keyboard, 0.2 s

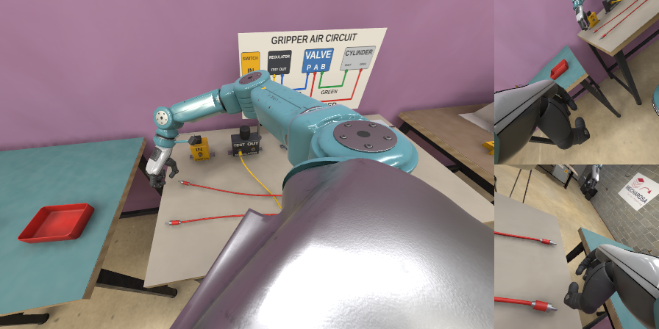R -284 485 346, 2 100 -2, -56 -1 -83, 10, tips 17 29 106, 18 64 108, 6 44 74. L -430 430 -252, 0 100 0, 27 0 -96, 9, tips 18 -30 106, 18 -65 107, 7 -43 74. Base. Head -59 49. Camera 1409, 0 75 66, 100 0 0

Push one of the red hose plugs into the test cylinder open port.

R> d12 f8 w18 q10 x1
